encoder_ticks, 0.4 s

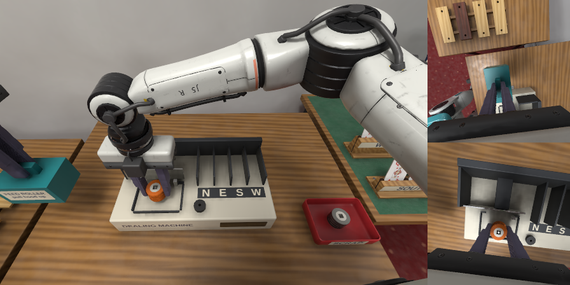R joints 99 -2 -104 84 -79 77 -85, 407 77 107, 0 0 -100, -19 -98 0, 42. L joints 119 60 -108 106 -74 93 -55, 430 303 227, 0 0 -100, 99 -17 0, 13. Torso joints 339. Base. Head -11 47. Camera 148 -15 528, 67 -13 -73, -19 -98 0
3179,2026,866,3007,1149,2926,1080,42,3402,2730,824,3257,1205,3110,1419,13,339,0,0,2048,1924,2582

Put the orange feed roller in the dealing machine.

3164,2028,855,3011,1134,2909,1083,54,3402,2730,824,3257,1205,3110,1419,0,339,0,0,2048,1923,2582
